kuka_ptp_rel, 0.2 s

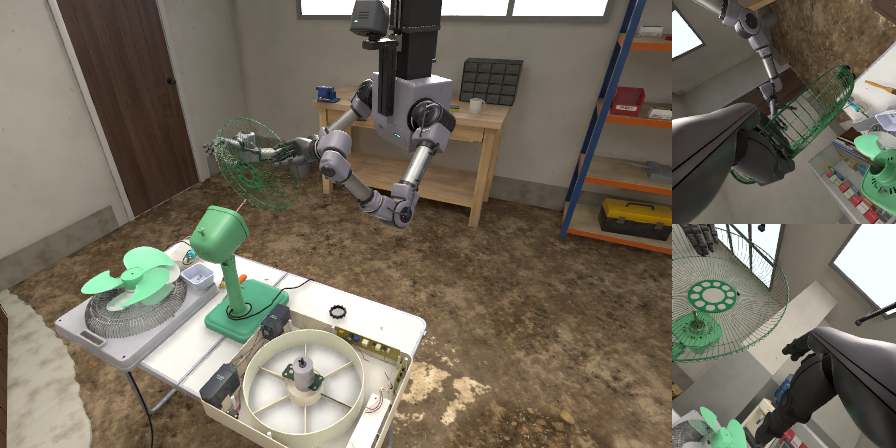R joints 40 18 56 -73 54 83, 722 -236 430, 70 52 -50, 26 46 85, 96, tips 15 -12 123, 26 105 124, 5 106 125, -16 106 122, -40 102 103. L joints 38 19 103 -110 79 60, 590 138 534, 93 -27 -23, 32 93 19, 0, tips 15 -38 124, 21 -53 123, 5 -54 125, -11 -52 121, -31 -62 109. Torso joints 482. Base. Camera 895 1256 1021, -35 -77 -53, -90 43 -3

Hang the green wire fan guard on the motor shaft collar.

R: PTP_REL {A1 -0.07, A2 -0.02, A3 0.09, A4 -0.01, A5 -0.03, A6 0.04}
L: PTP_REL {A1 -1.90, A2 2.09, A3 -0.58, A4 1.13, A5 -1.81, A6 1.91}
